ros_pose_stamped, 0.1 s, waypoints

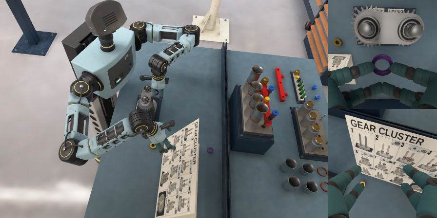R 502 -218 1164, 37 34 -86, 66 -75 -1, 70, tips 19 -43 130, 19 43 131, -19 43 131, -19 -42 131. L 314 29 1079, 2 1 -100, -41 91 0, 21, tips 18 18 107, 19 -19 109, -19 -5 108, -19 5 108. Base. Camera 696 -651 2113, -25 49 -83, 87 50 3
right_pose: {position: {x: 0.5021, y: -0.2182, z: 1.1640}, orientation: {x: -0.904, y: -0.340, z: -0.243, w: 0.096}}
right_gripper: {position: 0.0697}
right_thumb: {thumb_x: 0.0186, thumb_y: -0.0429, thumb_z: 0.1304}
right_index: {index_x: 0.0186, index_y: 0.0430, index_z: 0.1309}
right_middle: {middle_x: -0.0186, middle_y: 0.0426, middle_z: 0.1309}
right_ring: {ring_x: -0.0186, ring_y: -0.0424, ring_z: 0.1308}
left_pose: {position: {x: 0.3142, y: 0.0292, z: 1.0791}, orientation: {x: -0.207, y: 0.978, z: 0.002, w: 0.011}}
left_gripper: {position: 0.0209}
left_thumb: {thumb_x: 0.0185, thumb_y: 0.0183, thumb_z: 0.1070}
left_index: {index_x: 0.0186, index_y: -0.0188, index_z: 0.1086}
left_middle: {middle_x: -0.0186, middle_y: -0.0049, middle_z: 0.1082}
left_ring: {ring_x: -0.0186, ring_y: 0.0049, ring_z: 0.1082}
base: {forward: 0.0000, left: 0.0000, turn_left: 0.000}

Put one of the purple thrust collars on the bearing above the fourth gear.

right_pose: {position: {x: 0.5021, y: -0.2186, z: 1.1640}, orientation: {x: -0.903, y: -0.342, z: -0.241, w: 0.097}}
right_gripper: {position: 0.0710}
right_thumb: {thumb_x: 0.0186, thumb_y: -0.0436, thumb_z: 0.1304}
right_index: {index_x: 0.0186, index_y: 0.0448, index_z: 0.1309}
right_middle: {middle_x: -0.0186, middle_y: 0.0424, middle_z: 0.1309}
right_ring: {ring_x: -0.0186, ring_y: -0.0435, ring_z: 0.1308}
left_pose: {position: {x: 0.2814, y: -0.0206, z: 1.0774}, orientation: {x: -0.071, y: 0.997, z: 0.002, w: 0.005}}
left_gripper: {position: 0.0069}
left_thumb: {thumb_x: 0.0185, thumb_y: 0.0103, thumb_z: 0.1021}
left_index: {index_x: 0.0186, index_y: -0.0042, index_z: 0.0985}
left_middle: {middle_x: -0.0186, middle_y: 0.0090, middle_z: 0.0966}
left_ring: {ring_x: -0.0186, ring_y: -0.0091, ring_z: 0.0966}
